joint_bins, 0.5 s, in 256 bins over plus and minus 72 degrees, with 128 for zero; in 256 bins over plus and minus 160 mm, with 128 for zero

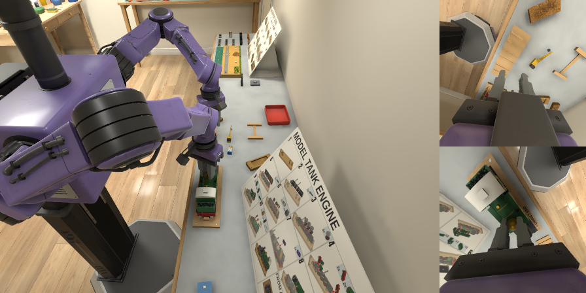R joints 124 4 54 108 -44 -62 34, 382 23 99, 0 -1 -100, -91 42 0, 19. L joints 128 72 45 133 -61 -91 -166, 375 261 114, 0 0 -100, 93 36 0, 33. Torso joints 735. Base. Camera 479 -484 701, -8 72 -69, 100 7 -3

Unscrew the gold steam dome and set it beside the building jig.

108 139 145 128 115 104 29 1 128 128 128 128 128 128 128 89 127 128 128 128
